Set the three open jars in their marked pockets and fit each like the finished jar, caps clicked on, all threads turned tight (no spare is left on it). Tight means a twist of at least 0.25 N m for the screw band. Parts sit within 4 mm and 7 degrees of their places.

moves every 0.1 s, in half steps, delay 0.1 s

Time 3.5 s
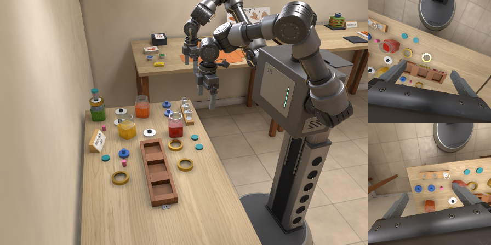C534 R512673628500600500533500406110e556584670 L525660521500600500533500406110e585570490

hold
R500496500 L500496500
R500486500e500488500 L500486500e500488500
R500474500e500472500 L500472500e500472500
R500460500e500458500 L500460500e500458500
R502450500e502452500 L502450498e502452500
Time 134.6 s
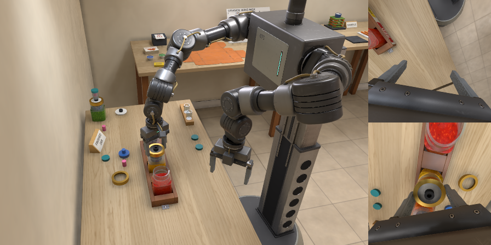C534 R474712506500600500410500456072e499615556 L541686442500600500588500453110e576587403

R500500502500618500500
R500500502500618500500
R498500502500618500500
R498500502500616500500e502514506
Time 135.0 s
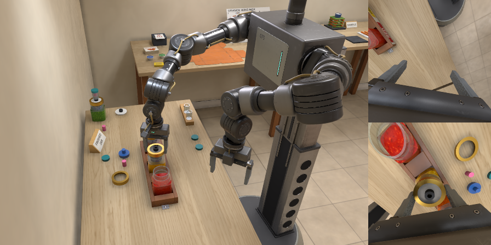C534 R474712506500600500406500533072e499620557 L541686442500600500588500453110e576587403

R498500502500618500500
R498500502500618500500e500504504
R498500502500618500500e498496500
R498500502500618500500
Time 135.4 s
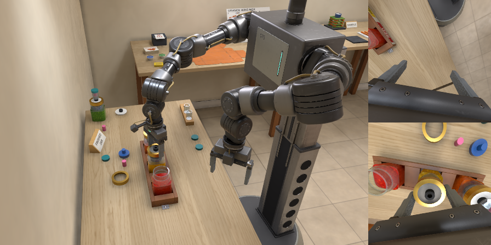C534 R474712506501600499458501591072e499622557 L541686442500600500588500453110e576587403

R498500502502620500500e502500496
R498500502502618500500e502500496
R498500502502618500500e502496498
R498500504500618500500e498498502
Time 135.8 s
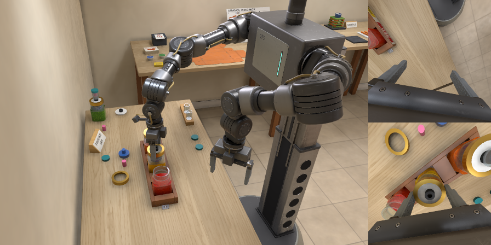C534 R474712506500600500537500593072e499622557 L541686442500600500588500453110e576587403

R498500504500618500500e498500500
R498500504502618500500e504502498
R500500502502618500500e502500494
R500500502502618500500e502498496
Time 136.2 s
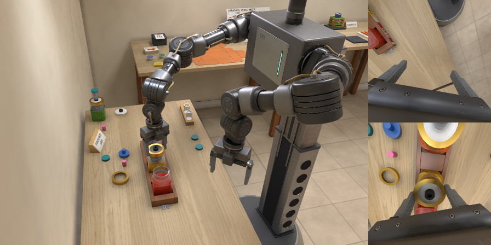C534 R474713506500600500593500537072e499622557 L541686442500600500588500453110e576587403

R500500502500616500500e498496500
R500500504500618500500e498498502
R500500504500618500500e498500498
R500500502500620500500e500502500
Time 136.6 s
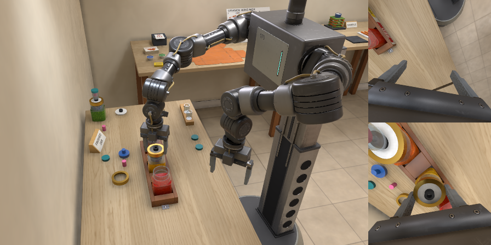C534 R474713506500600499591500460072e499622557 L541686442500600500588500453110e576587403

R500500502500618500500e500500500
R500500502500618500500
R500500502500594500500
R500500502500552500500
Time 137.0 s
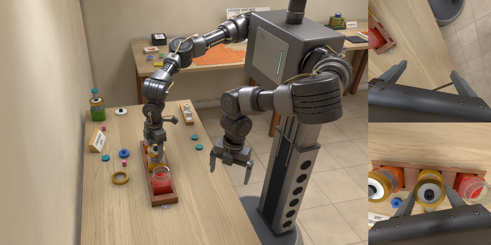C534 R474713506500600500538500408072e499623557 L541686442500600500588500453110e576587403

hold
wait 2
R500500502500498500511
hold
hold
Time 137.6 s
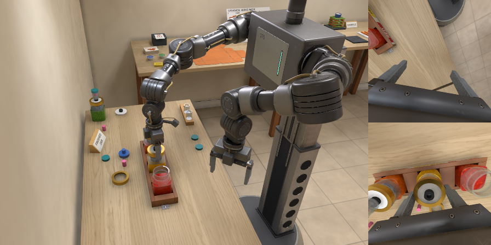C534 R473713506500600499532499405072e499624558 L541686442500600500588500453110e576587403

hold
hold
hold
R500498498500476500500
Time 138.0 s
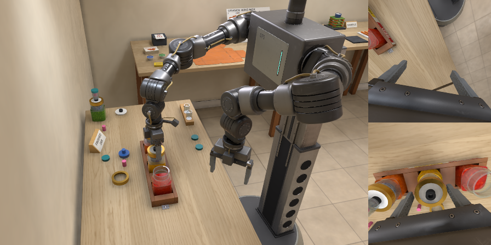C534 R473713507500600499532499405083e499624558 L541686443500600500588500453110e576587403

R500498500500434500500e498480496
R500498500500400502500
R500500502500384502500
R502500500500382500500
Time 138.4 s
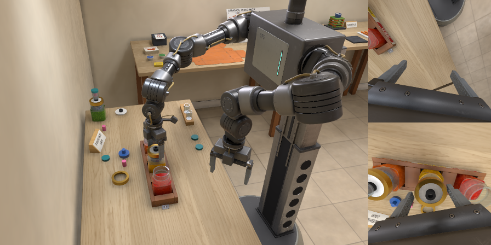C534 R473713506500600500571500430083e499620557 L541686442500600500588500453110e576587403

R500500500500384500500
R502500500500384500500e500470492
R500500500500382502500
R502498500500382502500e500482498
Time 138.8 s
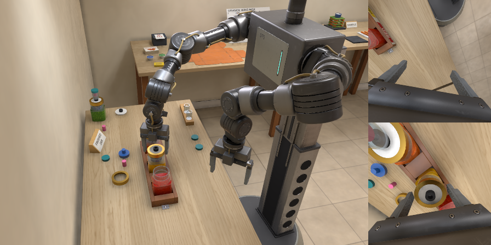C534 R473713506500600500600500502083e499615556 L541686443500600500588500453110e576587403

R500498500500384500500e502496498
R500500502500384500500e500502500
R500500500500384500500e502504500
R500500500500382502500
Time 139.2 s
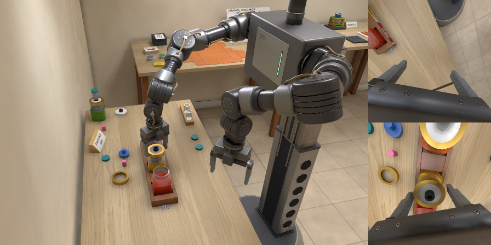C534 R474713506500600500568500573083e499614556 L541686443500600500588500453110e576587403

R500500500500384502500e500500502
R500498500500382500500e500500500
R500500502500382500500e498506502
R500500500500382500500e502502500
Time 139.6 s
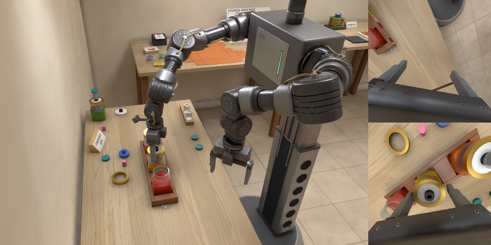C534 R474713506500600500496500600083e499615555 L541686443500600500588500453110e576587403

R500498500500384500500e502498500
R500500500500384500500e502500500
R500500500500384500500e500498500
R500500500498382500500e498498502
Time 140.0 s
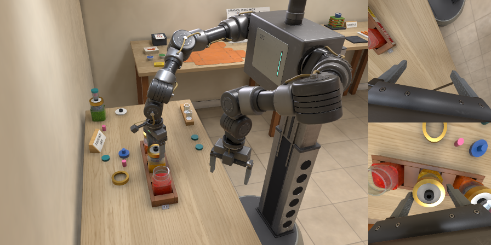C534 R474713506500600500426500567083e499614555 L541686443500600500588500453110e576587403

R500500500500382500500e500502500
R500498502500384502500e500498504
R500502502500384502500e500502502
R500498500500382500500e502496500
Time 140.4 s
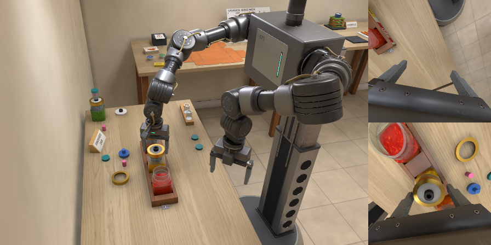C534 R474713506500600500400500493083e499614556 L541686443500600500588500453110e576586403

R502502500500382500500e498500496
R500498500500382500500
R498498500500384500500
R500500500500406500500
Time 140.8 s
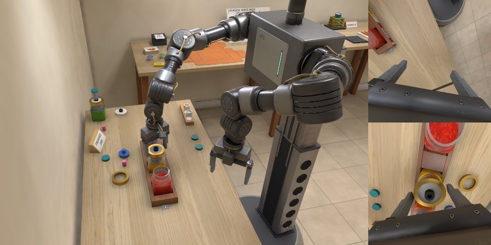C534 R473713506500600500435500424083e500612555 L541686443500600500588500453110e576587403

R502500500500448500500
hold
hold
R500500502500502500484
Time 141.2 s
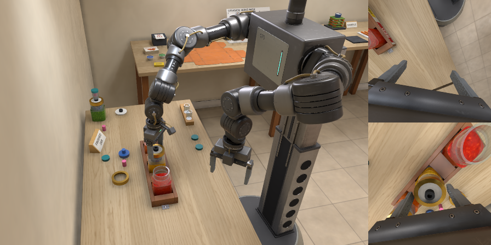C534 R474713506500600500463500407083e500610554 L541686443500600500588500453110e576587403

hold
hold
R500500502500500500491
R500500502500522500500
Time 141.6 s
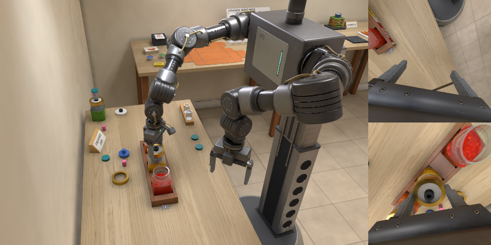C534 R473713506500600500463500407072e500610554 L541686442500600500588500453110e576587403

R500500502500564500500
R500500502500598500500
R500500500500612500500
R500500500498614500500
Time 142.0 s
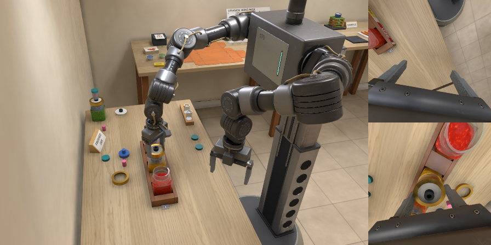C534 R473713506500600500426500433072e500614555 L541686442500600500588500453110e576587403

R500500500498614500500
R500500500498614500500
R498500500500614500500
R498500502500614500500
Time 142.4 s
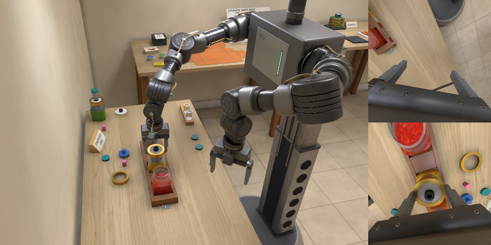C534 R474713506500600500400500505072e499619557 L541686442500600500588500453110e576587403

R498500502500614500500
R498500502500614500500e500512502
R498500502500614500500
R498500502500614500500e500500502
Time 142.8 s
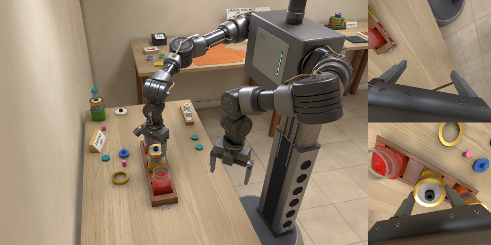C534 R474713506500600500432500573072e499623557 L541686442500600500588500453110e576587403

R498500502500614500500e500498504
R498500502500612500500e498496498
R498500502500612500500e498498500
R498500502500616500500e498498500
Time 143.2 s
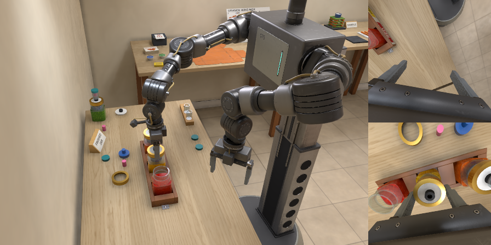C534 R474713506500600500502500600072e499622557 L541686442500600500588500453110e576587403

R498500502500616500500e498498498
R498500504500614500500
R498500504500612500500e498500502
R498500504500614500500e498496500
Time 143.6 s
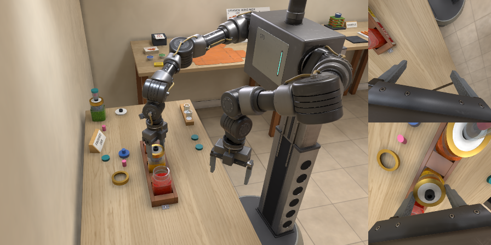C534 R474713506500600499571500570072e499623558 L541686442500600500588500453110e576587403

R498500504502614500500e502492494
R498500504502614500500
R498500502500616500500e500502500
R498498500500596500500
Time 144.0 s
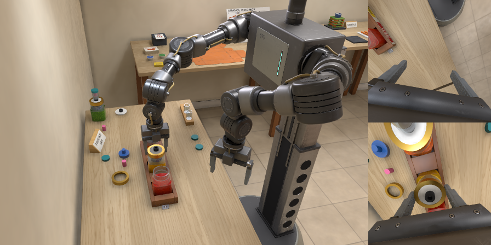C534 R474713507500600500600500503073e499623557 L541686443500600500588500453110e576587403

R498498498500556500500
hold
R496500500
hold
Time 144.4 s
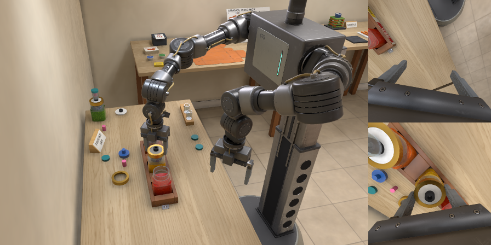C534 R474713507500600500596500471071e500623557 L541686443500600500588500453110e576587403

R496500500498506502515
hold
R498500500500504500500
hold
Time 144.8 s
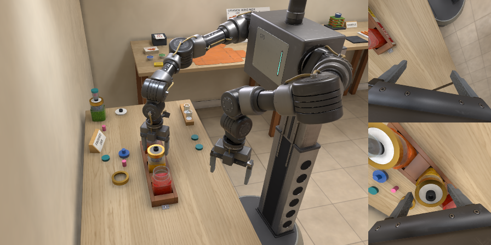C534 R473713507500600500595500469086e499623557 L541686443500600500588500453110e576587403

R502494500
R502468500e492468510
R508440502e481438519
R533434519500498500500e469422543
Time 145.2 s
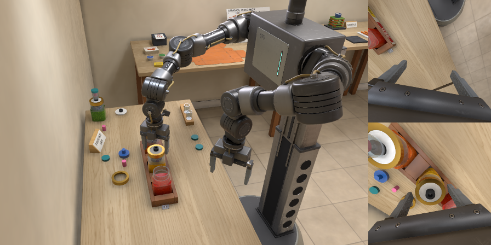C534 R474708506500600500595500469086e498617558 L541686442500600500588500453110e576587403

R567450538500496500479e464432565
R586476555
R592502563500496498500
R588526569500496498500
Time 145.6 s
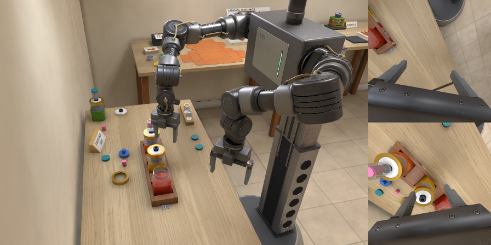C534 R488702516499600500596501471065e491609572 L541686443500600500588500453110e576587403

R582540573500496498500
R573546577500496498500e484536555
R567546580500496498500e486530558
R563546586500496500500
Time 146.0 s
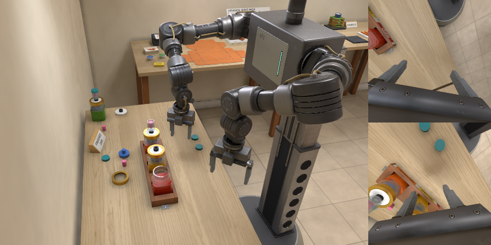C534 R503710531500600500596500474065e487615583 L541686442500600500588500453110e576587403

R557546590500496500500
R549546594500494500500
R541548597
R535546597500496498500
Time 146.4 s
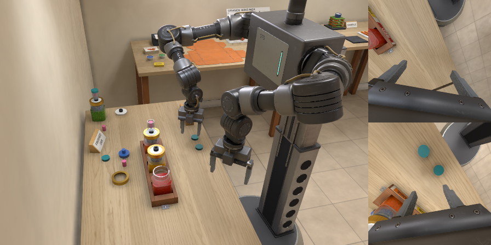C534 R513719549499600499597501477065e486623596 L541686443500600500588500453110e576587403

R529544597500496498500
R521538585
R514530569502498500500
R507516536
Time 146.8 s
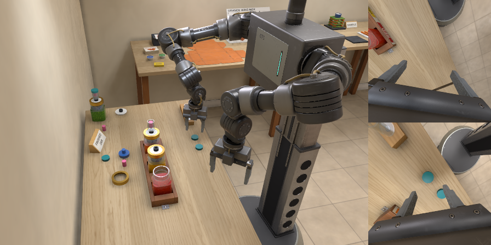C534 R517727566500600499598500479065e487630611 L541686443500600500588500453110e576587403

R504506514
Re498494498
hold
hold
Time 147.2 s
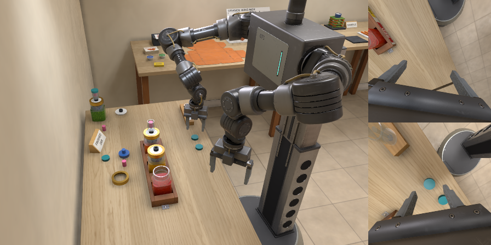C534 R518728567500600500598500479065e487630612 L541686442500600500588500453110e576587403

hold
R498520500500496500500
R498540500500492500500
R500554500
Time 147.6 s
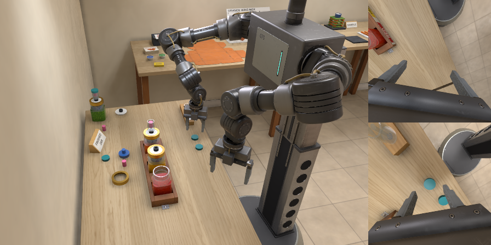C534 R518731567500600500598500481065e487633612 L541686443500600500588500453110e576587403

R500552500500496500500
R500544500
R500530500500500500463
R500516500498504500500
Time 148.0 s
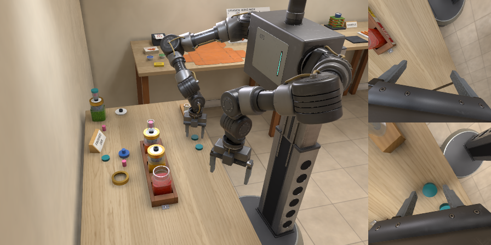C534 R517740567500600500599500483065e489639612 L541686443500600500588500453110e576587403

R502506500498508500500
R500500500
hold
hold
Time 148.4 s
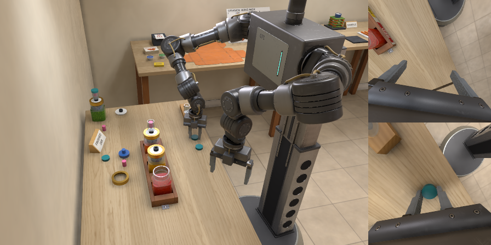C534 R518741567500600499598500479036e490640613 L541686443500600500588500453110e576587403

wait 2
R500466500500500500490
R494432498e484446491
R476408487
R459404477502502500500
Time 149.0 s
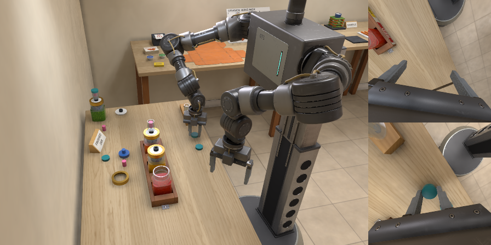C534 R517732567500600499598500479036e487631613 L541686443500600500588500453110e576587403

R441408466
R431414460
R423418457500502500500
R423418457e495428482
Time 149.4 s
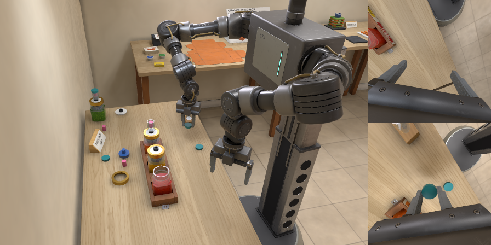C534 R505714560500600500598500478036e485617610 L541686442500600500588500453110e576587403

R423418457500502500500e497428482
R423418457500502500500e499430478
R425422457e503430470
R420422453500502502500e505422464
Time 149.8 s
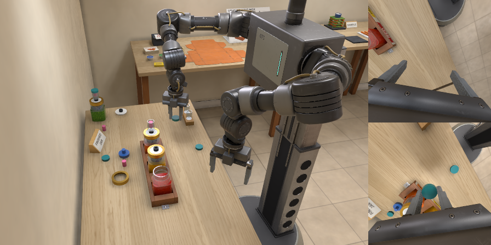C534 R490698552501600500597499477036e484602606 L541686443500600500588500453110e576586403

R414444451500502502500e508444450
R408458449500504502500
R417478455
R433488464
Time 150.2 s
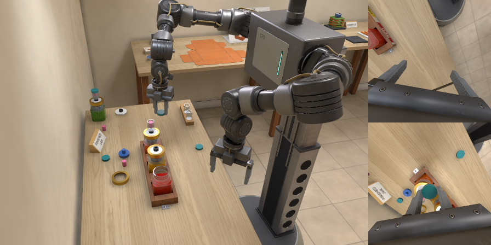C534 R473687542500600500597500475036e486595595 L541686443500600500588500453110e576587403

R463498481
hold
R500500500
hold
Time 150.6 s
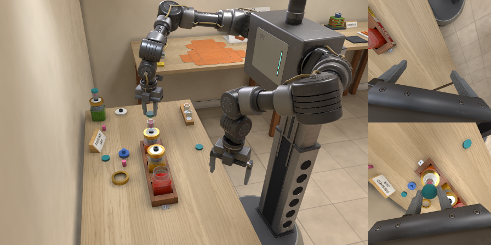C534 R466687538500600500597500475036e486595592 L541686442500600500588500453110e576587403

hold
R500516496510500496500
R498530492522500493500
R500534490528500491500
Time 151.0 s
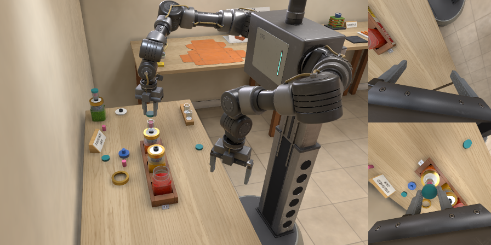C534 R466688538501600504597500475036e487597585 L541686443500600500588500453110e576587403

R500528494528500493500e527514405
R502520500
R500514504
R504508512
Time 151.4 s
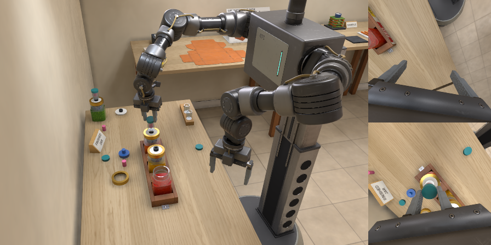C534 R466694537505598519597500475036e491600572 L541686442500600500588500453110e576587403

R503504518496500502500
R504502514488500504500
R502502508478502505500
R502504504472500507500
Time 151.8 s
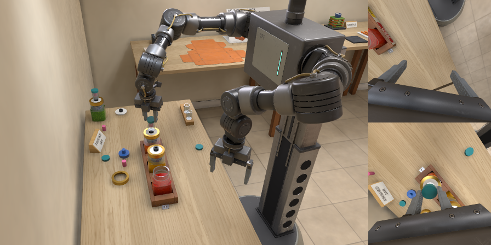C534 R467695539503599514597500475036e488599581 L541686442500600500588500453110e576587403

R500504504472500507500
R500506500
R498508494
R498514490502500498500
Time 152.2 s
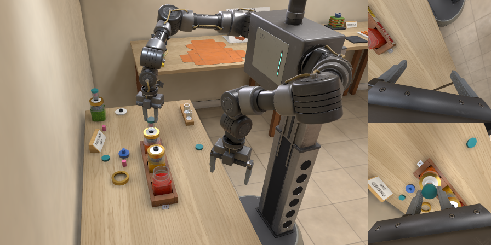C534 R466696539500600499597500475036e486600591 L541686443500600500588500453110e576587403

R498518492
R500520498
R502524502
R500526502
